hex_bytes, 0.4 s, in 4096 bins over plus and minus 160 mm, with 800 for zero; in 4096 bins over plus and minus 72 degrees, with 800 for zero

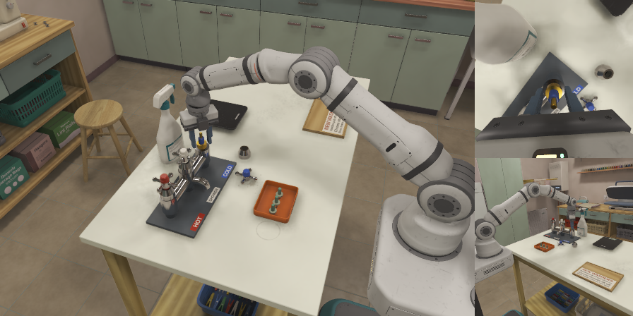R -129 784 972, 0 100 0, 92 0 39, 43. Base. Camera 900, -1 66 75, 100 1 0

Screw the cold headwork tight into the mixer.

8047FF7F87FF7FF7F8CFE800800800
